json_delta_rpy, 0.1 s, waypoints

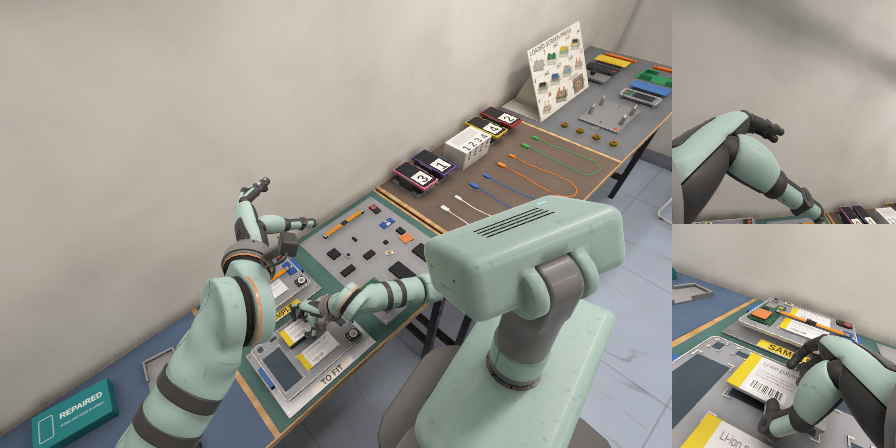R 480 34 40, 10 52 -85, 98 -19 0, 28, tips 14 12 91, 13 68 92, 5 38 54. L 393 47 563, 7 -93 -37, -97 2 -24, 81, tips 13 10 103, 18 -89 104, 3 -89 105. Base. Camera 58 286 942, 48 -49 -73, -76 -64 -7

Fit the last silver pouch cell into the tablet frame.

{"right": {"position": {"x": 1.2, "y": 1.6, "z": -5.5}, "rotation": {"roll": 0.0, "pitch": 0.1, "yaw": 1.0}, "grip": 0.16, "thumb": {"thumb_x": -0.2, "thumb_y": 10.4, "thumb_z": -3.1}, "index": {"index_x": 1.5, "index_y": -11.4, "index_z": -3.4}, "middle": {"middle_x": 0.0, "middle_y": 0.0, "middle_z": -0.1}}, "left": {"position": {"x": 0.0, "y": -0.4, "z": 0.0}, "rotation": {"roll": 0.0, "pitch": -0.1, "yaw": 0.1}}, "base": {"forward": 0.2, "left": -0.1, "turn_left": 0.0}}
